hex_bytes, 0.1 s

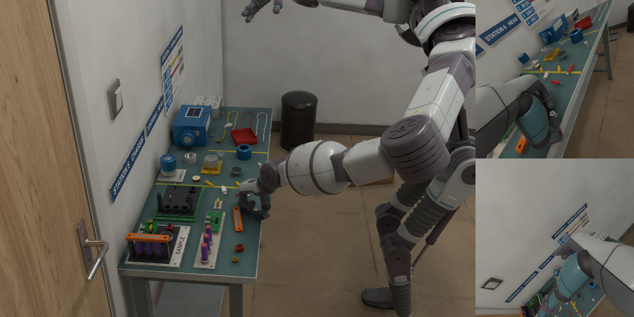R 71 434 1591, -53 51 -67, -62 30 72, 119, tips 21 -14 152, 30 130 154, 6 130 155. L 44 1007 1295, 0 100 0, 69 0 -72, 11, tips 24 -36 134, 26 -81 136, 8 -55 93. Base. Camera 1807, 0 52 85, 100 1 0

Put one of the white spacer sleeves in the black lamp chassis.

8008008008008008000008008008008008008008008008008058037FF80180C802F698007ED80180781C7FA800800800800800800
